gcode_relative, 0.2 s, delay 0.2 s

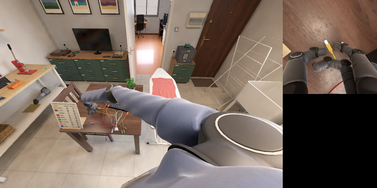R 1030 29 766, 34 -6 -94, 21 -97 14, 0, tips 0 -19 162, 15 19 177, -15 -25 119. Base. Camera 130 -47 1732, 61 -39 -69, -54 -84 0

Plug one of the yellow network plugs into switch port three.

G91 G1 X-0.6 Y-0.1 Z16.4 A2.6 B-3.3 C-0.6 S0.0
M100 (base) 0.0 -0.1 -0.1
